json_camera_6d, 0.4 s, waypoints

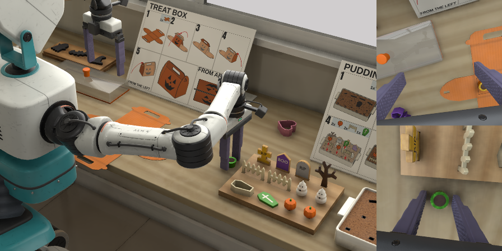R 121 101 1809, 0 83 56, -61 44 -66, 48. L -266 -196 2017, 0 83 56, 76 37 -54, 128. Base. Camera 1111, 0 -83 -56
{"right": {"position": [0.121, 0.101, 1.809], "rotation": [0.791, 0.344, -0.506, -0.612, 0.441, -0.657], "gripper": 0.048}, "left": {"position": [-0.266, -0.196, 2.017], "rotation": [0.654, -0.423, 0.628, 0.757, 0.366, -0.541], "gripper": 0.128}, "base": [0.000, 0.000, 0.000]}

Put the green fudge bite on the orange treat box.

{"right": {"position": [0.122, 0.100, 1.808], "rotation": [0.791, 0.344, -0.506, -0.612, 0.442, -0.656], "gripper": 0.027}, "left": {"position": [-0.265, -0.196, 2.017], "rotation": [0.653, -0.423, 0.628, 0.757, 0.366, -0.541], "gripper": 0.128}, "base": [0.000, 0.000, 0.000]}
